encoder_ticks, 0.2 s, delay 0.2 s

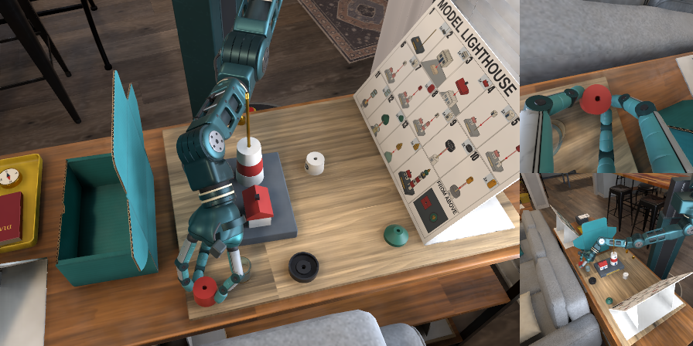R joints 88 66 34 35 -59 83, 138 -750 36, -14 -62 -77, -97 22 0, 33, tips 0 -46 153, 12 7 153, -12 7 154. Torso joints 429. Base. Camera 343 -1026 792, -18 57 -80, 96 29 -1
3047,2804,2438,2449,1379,2993,33,0,-46,153,12,7,153,-12,7,154,429,0,0,2048

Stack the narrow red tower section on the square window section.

3047,2796,2447,2448,1382,2995,18,0,-36,151,7,4,151,-9,4,152,443,0,0,2048
